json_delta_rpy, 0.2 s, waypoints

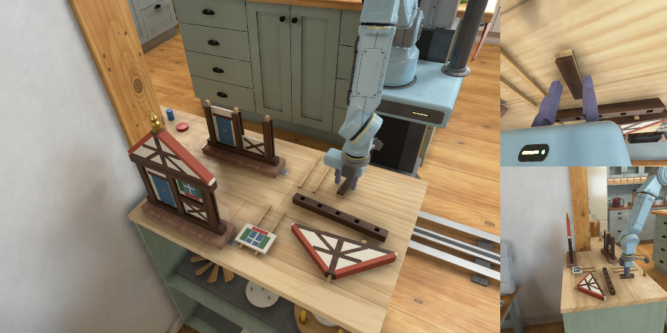R 548 42 27, 0 -1 -100, 9 100 -1, 34. Base. Camera 1226 211 716, -60 -44 -67, -52 85 -9

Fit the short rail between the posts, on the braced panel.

{"arm": {"position": {"x": 0.0, "y": -0.2, "z": -0.1}, "rotation": {"roll": 0.4, "pitch": 0.1, "yaw": 0.0}, "grip": 0.00}}
